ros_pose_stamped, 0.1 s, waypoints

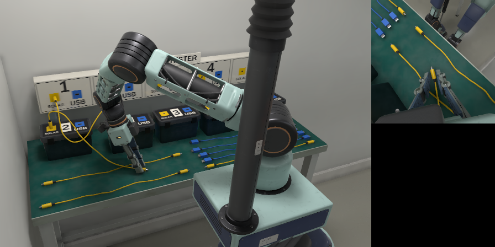R 423 223 24, -17 -30 -94, -88 48 0, 20. Camera -530 473 795, 78 -35 -52, -39 -92 4
pose: {position: {x: 0.4227, y: 0.2225, z: 0.0239}, orientation: {x: 0.503, y: -0.846, z: 0.089, w: 0.151}}
gripper: {position: 0.0204}

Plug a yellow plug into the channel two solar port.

pose: {position: {x: 0.4226, y: 0.2224, z: 0.0219}, orientation: {x: 0.503, y: -0.846, z: 0.089, w: 0.152}}
gripper: {position: 0.0000}
